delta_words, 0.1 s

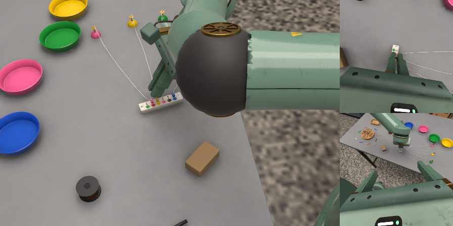R 226 335 639, -65 65 -39, -62 -15 77, 110. L -65 575 522, -49 86 -16, -32 0 95, 7. Camera 623, -5 78 62, 100 7 0

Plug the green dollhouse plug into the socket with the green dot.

R right 0 L left 16 near 5 tipaway 0 close 7
